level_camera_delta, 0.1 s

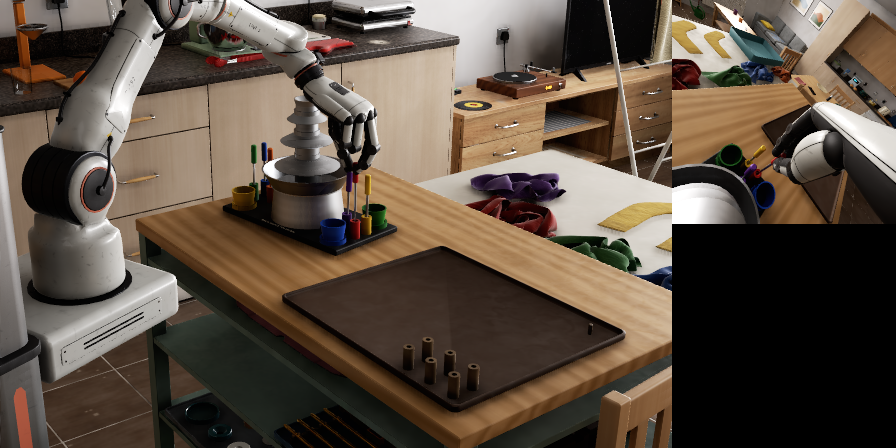R 41 648 1966, 7 100 -3, 89 -7 -45, 1, tips 22 56 177, 34 76 178, 9 79 178, -14 61 80, -31 59 72. Base. Camera 1703, 0 37 93, 100 0 0

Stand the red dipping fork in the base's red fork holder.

R500500500500500500499t501510497i498496499m500494497r500500500l501500500 B500500500
